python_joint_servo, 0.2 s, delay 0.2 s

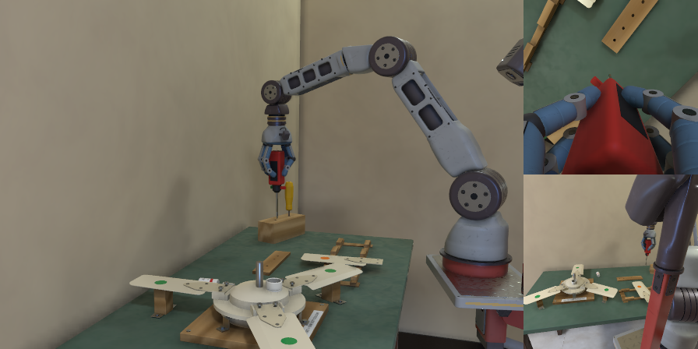R joints 25 29 81 -1 70 -53, 843 -263 1057, -1 -1 -100, 89 46 -1, 17, tips 20 -16 144, 18 17 145, -18 18 145, -18 -18 145. Torso joints 365. Base. Camera 702 1385 1264, 11 -99 -13, -99 -11 0
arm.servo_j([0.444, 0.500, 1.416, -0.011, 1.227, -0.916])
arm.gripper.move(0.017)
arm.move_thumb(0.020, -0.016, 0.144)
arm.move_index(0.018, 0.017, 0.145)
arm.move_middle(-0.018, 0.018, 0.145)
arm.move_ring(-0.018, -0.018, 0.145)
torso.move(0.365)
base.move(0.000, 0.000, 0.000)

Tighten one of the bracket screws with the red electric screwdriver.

arm.servo_j([0.295, 0.390, 1.585, -0.008, 1.166, -0.935])
arm.gripper.move(0.002)
arm.move_thumb(0.018, 0.020, 0.120)
arm.move_index(0.019, -0.035, 0.102)
arm.move_middle(-0.017, -0.034, 0.103)
arm.move_ring(-0.017, 0.034, 0.103)
